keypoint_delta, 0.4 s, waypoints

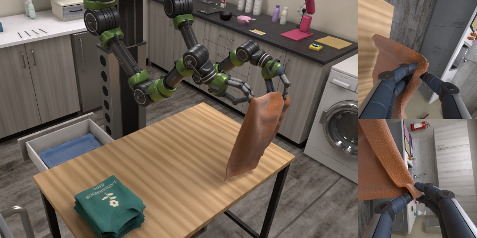R 275 579 1024, 89 13 -45, 10 -99 -9, 0, tips 0 -6 143, 12 3 146, -12 2 145. L 448 657 1173, 41 79 -46, 66 -60 -45, 0, tips 0 8 146, 12 -7 148, -12 -7 147. Base. Camera 1851, 3 56 83, 100 -5 0

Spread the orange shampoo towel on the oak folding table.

R545508447500503500500503500t500526483i500478487m500481488 L540518454510484487511487485t500475486i500519491m500518491 B500500500
